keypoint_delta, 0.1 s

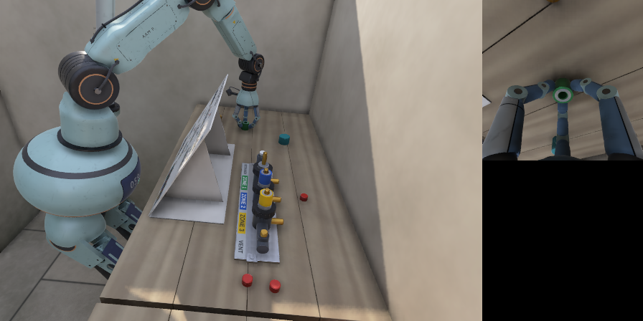R 58 496 1085, 0 100 0, 87 0 49, 30, tips 0 -22 147, 20 11 146, -20 12 146. Base. Camera 521, 4 53 85, 100 -8 0

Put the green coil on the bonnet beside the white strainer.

R500500500515500509485500491t500508497i490494496m510494496
